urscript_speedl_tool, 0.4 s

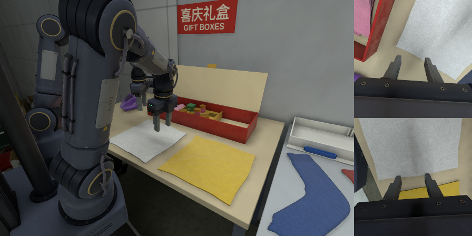R -66 331 618, -8 99 7, 68 0 73, 49. L -180 326 819, 0 100 0, -20 0 -98, 48. Base. Camera 433, -1 44 90, 100 3 0

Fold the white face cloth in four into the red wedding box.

speedl(in_tool([-0.001, -0.004, 0.045, 0.01, -0.15, -0.12]), a=5) # right
rq_move(142) # right
speedl(in_tool([-0.047, 0.117, 0.053, 0.00, 0.00, 0.65]), a=5) # left
rq_move(143) # left
set_base([0.000, 0.000, 0.000])
